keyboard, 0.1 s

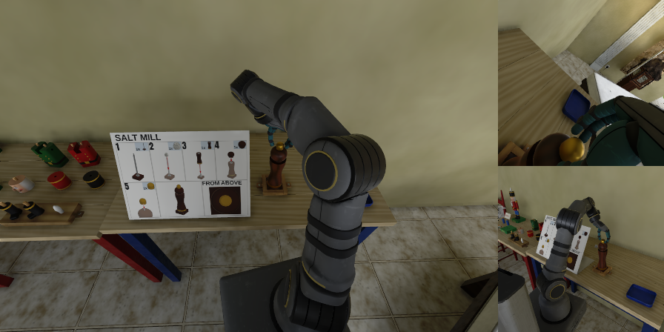R 98 426 481, -1 100 1, 100 1 -7, 33, tips 13 17 105, 20 62 106, 6 62 105. Base. Camera 1446, 0 74 67, 100 0 0

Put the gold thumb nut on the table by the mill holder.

> e2 x10 thumb 0 2 0 index 0 -3 0 middle 0 -3 0
